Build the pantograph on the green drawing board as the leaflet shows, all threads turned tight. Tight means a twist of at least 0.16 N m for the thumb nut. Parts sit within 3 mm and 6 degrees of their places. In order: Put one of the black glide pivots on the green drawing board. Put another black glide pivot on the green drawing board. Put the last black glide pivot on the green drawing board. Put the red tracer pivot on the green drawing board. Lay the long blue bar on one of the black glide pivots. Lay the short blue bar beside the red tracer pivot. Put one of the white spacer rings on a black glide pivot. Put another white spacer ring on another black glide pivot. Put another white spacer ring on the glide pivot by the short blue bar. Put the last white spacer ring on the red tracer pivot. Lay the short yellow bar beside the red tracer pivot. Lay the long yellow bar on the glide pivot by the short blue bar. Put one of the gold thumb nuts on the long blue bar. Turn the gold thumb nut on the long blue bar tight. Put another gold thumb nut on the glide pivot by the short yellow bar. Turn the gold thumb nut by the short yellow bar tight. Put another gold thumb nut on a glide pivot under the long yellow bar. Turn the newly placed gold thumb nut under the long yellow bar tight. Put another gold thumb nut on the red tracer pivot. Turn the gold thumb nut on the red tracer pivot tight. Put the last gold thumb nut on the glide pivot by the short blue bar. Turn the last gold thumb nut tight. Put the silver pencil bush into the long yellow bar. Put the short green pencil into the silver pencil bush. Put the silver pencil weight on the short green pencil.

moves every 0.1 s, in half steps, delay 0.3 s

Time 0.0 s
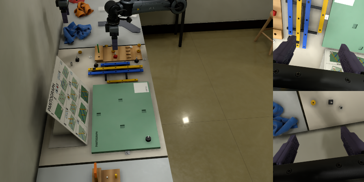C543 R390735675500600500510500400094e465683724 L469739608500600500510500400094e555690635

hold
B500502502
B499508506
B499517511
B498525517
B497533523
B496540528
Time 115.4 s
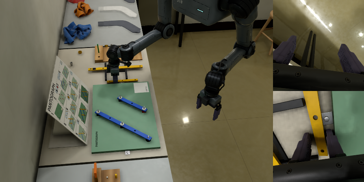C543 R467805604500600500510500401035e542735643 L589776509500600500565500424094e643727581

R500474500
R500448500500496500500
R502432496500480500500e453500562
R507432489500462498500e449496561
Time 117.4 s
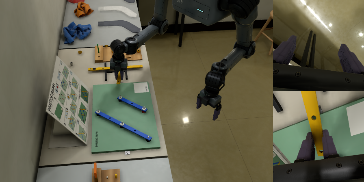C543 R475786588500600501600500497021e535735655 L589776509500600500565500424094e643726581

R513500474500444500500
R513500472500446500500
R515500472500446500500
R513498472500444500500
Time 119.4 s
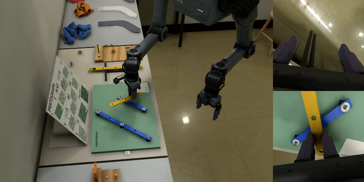C543 R496786547500600500446500584021e531733629 L589776509500600500565500424094e643726581

R511508478
hold
hold
R500500500
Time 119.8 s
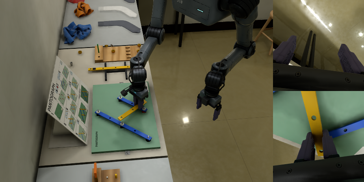C543 R504787531500600500430500572021e527729617 L589776509500600500565500424094e643726581

hold
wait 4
Re495496493
hold
Re490494487
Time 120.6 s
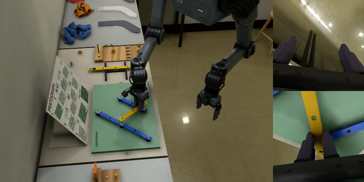C543 R504788530500600500431500572021e527729617 L589776509500600500565500424094e643726581

R500504500498500496500
R498512498486498486500
R500520500481498480500e507504509
R500520502484500486500e495502507
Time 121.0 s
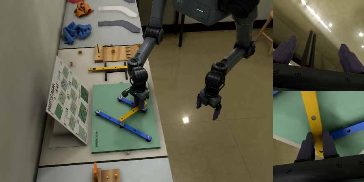C543 R504788530500600499430501572021e525728615 L589776509500600500566500424094e643726581

R498520500491500491500
R500518498
R500518498
R500518500
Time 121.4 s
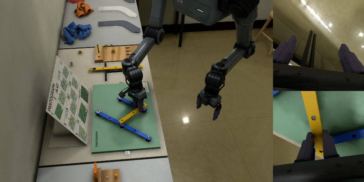C543 R504792530511599488431516570021e525729616 L589776509500600500565500424094e643727581

R498514502
R500514502
hold
hold
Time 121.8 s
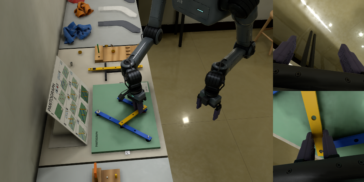C543 R504795530513598487431518570021e523729617 L589776509500600500565500424094e643727581

R500506502
R502502502
hold
R500506502
R500510502
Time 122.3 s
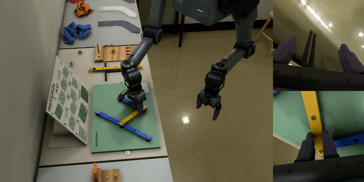C543 R504795530513598487431518570021e523729617 L589776509500600500566500424094e643727581

R500514502
hold
hold
R500506502
R500498504
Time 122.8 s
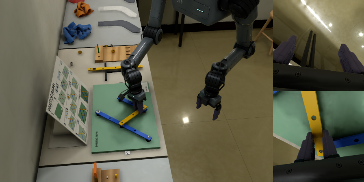C543 R504795530513598487431518570021e523729617 L589776509500600500565500424094e643727581

hold
R500498500
hold
hold
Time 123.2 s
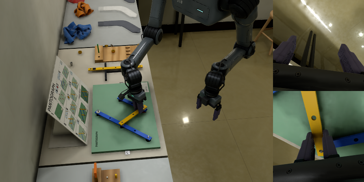C543 R504794530513598487431518570021e524729617 L589776509500600500566500424094e643727581

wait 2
R502500500
R502504500
R500508500
R498510502
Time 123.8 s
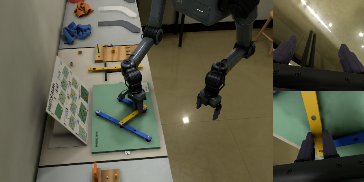C543 R504794530512598487431518570021e524729617 L589776509500600500565500424094e643727581

R500512502
hold
hold
hold
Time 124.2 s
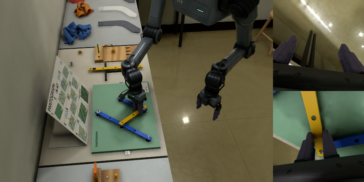C543 R504795530512598486431518570021e523729618 L589776509500600500565500424094e643727581

R500502502
R500500502502502498500
hold
R502500500502502500500
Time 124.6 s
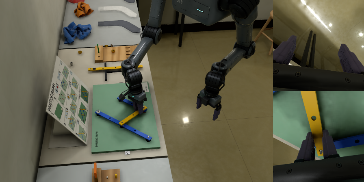C543 R504796530511598486430518570021e522729618 L589776509500600500565500424094e643727581

R500500500500502500500
R500500500500502500500
hold
hold
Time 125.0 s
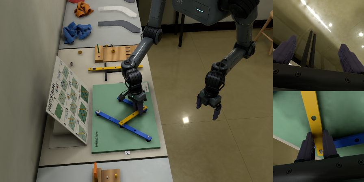C543 R504796530512598488432517571021e523729617 L589776509500600500566500424094e643727581

R500502500
R500502500500498500500
R500502500
hold
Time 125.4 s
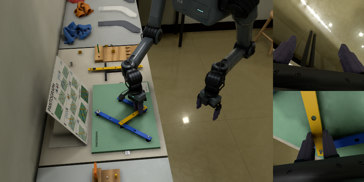C543 R504796530512598487432517571021e523729617 L589776509500600500565500424094e643727581

hold
R500502500498500500511
hold
hold
hold
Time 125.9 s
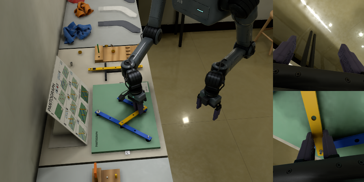C543 R504796530512598488431517571021e523729617 L589776509500600500565500424094e643727581

hold
hold
hold
R500500498e477494495
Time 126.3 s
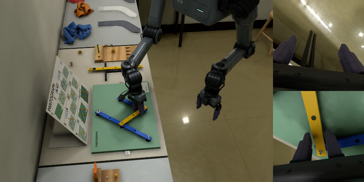C543 R504796530512598487431518571032e523729617 L589776509500600500565500424094e643727581

Re459488493
Re453486494
Re453484492
Re453482492
Re451478492
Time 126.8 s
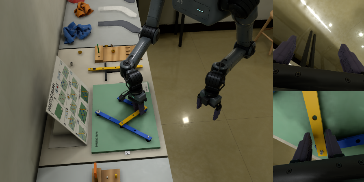C543 R504796530512598487431518571032e518728617 L589776509500600500565500424094e643727581

Re451476492
Re453476492
Re455474491
Re454470489
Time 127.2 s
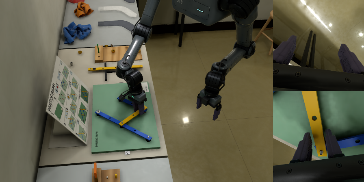C543 R504796530512598487431518571032e507724615 L589776509500600500565500424094e643727581

Re456468489
Re458468489
Re462466486
R500498500e464464484
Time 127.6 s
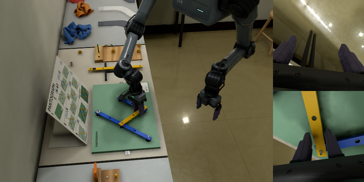C543 R504796530512598487431518571032e497718614 L589776509500600500565500424094e643727581

Re466462484
Re468462482
Re469460480
Re473458479
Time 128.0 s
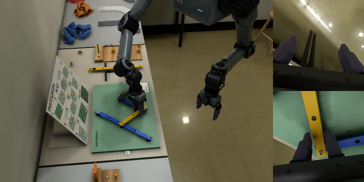C543 R504796530512598487431518571032e488710611 L589776509500600500565500424094e643726581

Re477456477
Re481456476
R500490502e480460482
R498468504500502500500e477468497
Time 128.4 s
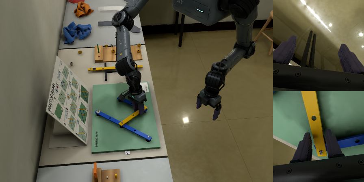C543 R504796530512598487431518571032e481701607 L589776509500600500565500424094e643727581

R495458513502514498500
R488470532505536495500
R482488551509552495500
R481496557509556495500
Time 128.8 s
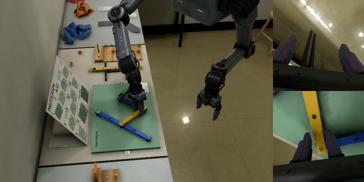C543 R504793531512598487432518571032e477693604 L589776509500600500565500424094e643727581

R481500557509558495500
R478500555509560495500
R478500555509558495500e482502551
R479502557507558495500e482500549
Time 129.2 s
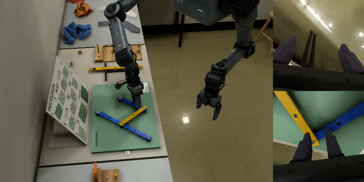C543 R501789540511599488461515591032e471694614 L589776509500600500565500424094e643726581

R479502557508560497500
R481500557508560497500
R480500555507558495500
R480500555507558495500
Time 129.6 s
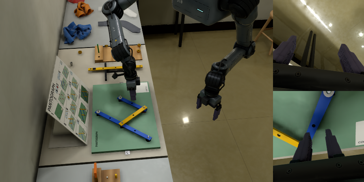C543 R496789553510599490506510599032e467695626 L589776509500600500565500424094e643727581

R481500557508560497500
R479502557508560497500
R480502555506558497500
R478500555506558497500
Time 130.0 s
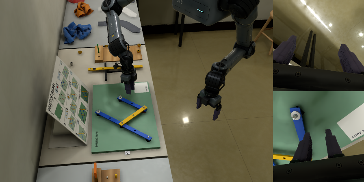C543 R491789565508599491550503586032e466697639 L589776509500600500565500424094e643727581

R478500555506560497500
R480500555506560497500
R481500557506558497500
R479500557506558499500e500486548
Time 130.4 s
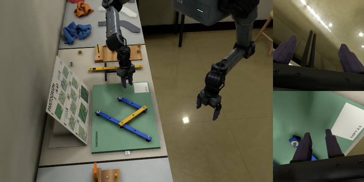C543 R486789578507600493584498555032e466697651 L589776509500600500565500424094e643727581

R479500557506560499500e502484546
R480502555506560497500e504486548
R480502555506560499500
R480500555504558500500
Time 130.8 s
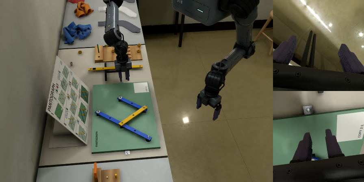C543 R482789591505600494599496511032e466695663 L589776509500600500565500424094e643727581

R479500557504558500500
R479500557504560500500
R480500555504560500500
R480500555504558500500
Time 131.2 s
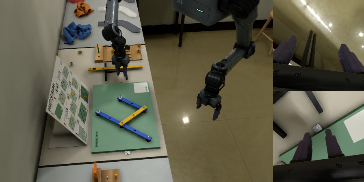C543 R477789603504600496594495465032e467692674 L589776509500600500566500424094e643727581

R479500557502558502500
R479500557502560502500
R481502557502560502500
R480504553502558502500
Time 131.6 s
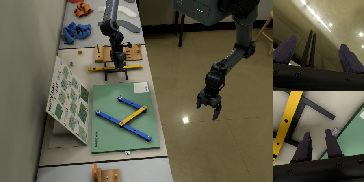C543 R473789615503600498568497427032e469688684 L589776509500600500565500424094e643727581

R481510547502550500500
R486520534502536500500
R492524521500520502500
R499514508500508500500
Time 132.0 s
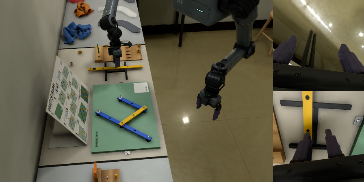C543 R468789628500600499528499404032e472682692 L589776509500600500565500424094e643727581

R500504502
R498500498500500500500
R500500500
hold
